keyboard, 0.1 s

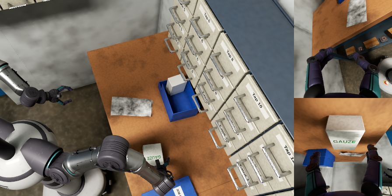R 81 1030 219, -7 80 60, -98 7 -21, 83, tips 0 -50 96, 8 50 97, -8 49 97. L -299 1001 500, 69 61 38, -1 53 -85, 37, tips 0 25 96, 8 -23 97, -8 -24 97. Camera 1983, 4 90 44, 100 -4 0

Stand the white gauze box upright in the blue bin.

R> s2
